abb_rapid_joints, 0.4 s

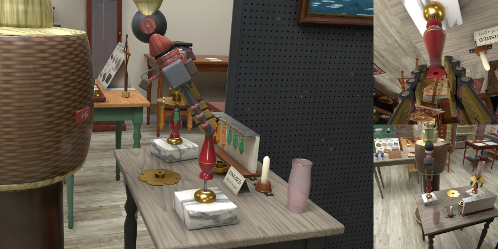R joints -17 -2 77 99 1 -27 -1, 467 134 246, 52 15 -84, -29 96 -1, 28. Torso joints 475. Base. Camera 683 -864 524, -25 93 -26, 96 27 6
MoveAbsJ [-17.1,-1.7,76.6,99.3,0.5,-27.1,-0.7], vmax, fine, tool0;
g_MoveTo 28.2;
Set_torso [475.0];
Set_base [0.0,0.0,0.0];

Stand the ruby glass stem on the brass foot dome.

MoveAbsJ [-17.1,3.6,79.2,94.5,0.4,-30.2,-0.5], vmax, fine, tool0;
g_MoveTo 18.7;
Set_base [0.2,-0.1,0.0];
